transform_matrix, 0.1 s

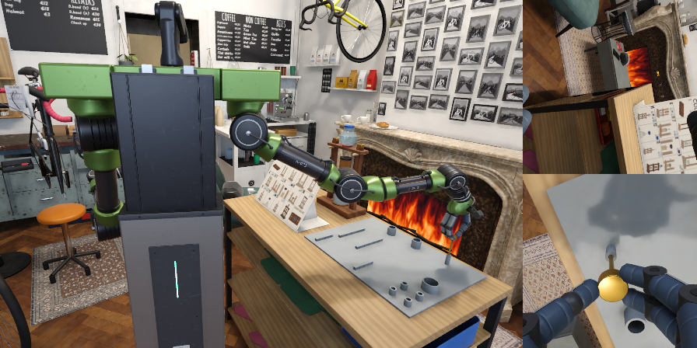R -31 -960 133, 0 -1 -100, -9 100 -1, 16, tips 0 -17 145, 12 17 147, -12 17 147. L 610 195 184, 57 -72 -40, -10 -54 84, 126, tips 0 75 145, 12 -74 147, -12 -74 147. Base. Camera -861 -97 657, 94 -17 -31, -17 -99 2
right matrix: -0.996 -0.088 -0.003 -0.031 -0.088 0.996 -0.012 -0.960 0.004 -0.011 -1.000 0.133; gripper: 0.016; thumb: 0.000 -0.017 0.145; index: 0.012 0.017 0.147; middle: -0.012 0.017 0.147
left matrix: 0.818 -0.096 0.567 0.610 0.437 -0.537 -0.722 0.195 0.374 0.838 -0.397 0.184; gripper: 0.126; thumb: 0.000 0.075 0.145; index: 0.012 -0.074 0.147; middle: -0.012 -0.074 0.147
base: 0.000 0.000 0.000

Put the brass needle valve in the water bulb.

right matrix: -0.996 -0.087 -0.003 -0.031 -0.087 0.996 -0.012 -0.960 0.004 -0.012 -1.000 0.133; gripper: 0.001; thumb: 0.000 0.000 0.138; index: 0.012 0.003 0.142; middle: -0.012 0.005 0.142
left matrix: 0.818 -0.097 0.567 0.610 0.437 -0.537 -0.722 0.195 0.375 0.838 -0.397 0.184
